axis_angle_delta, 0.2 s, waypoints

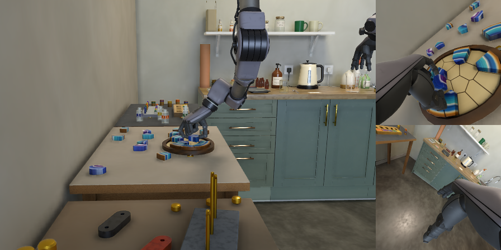R 344 -358 303, 0 0 -100, 100 0 0, 96, tips 15 -12 123, 26 105 124, 5 106 125, -16 106 122, -40 102 103. L 170 380 36, 0 0 -100, 4 -100 0, 21, tips 15 -21 108, 23 -70 109, 5 -45 63, -12 -43 56, -28 -41 51. Base. Camera -1192 473 375, 98 -5 -20, -5 -100 0

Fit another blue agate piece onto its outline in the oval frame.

right position: 0.0 0.0 0.0
left position: 0.3 -0.1 -0.1; rotation: 0.00 0.00 1.00 0.5; gripper: 0.6; thumb: 0.2 -0.9 -0.3; index: -0.1 0.8 -0.3; middle: 0.0 0.0 0.1; ring: 0.0 0.0 0.0; little: 0.0 0.0 0.0
base: 0.0 0.0 0.0
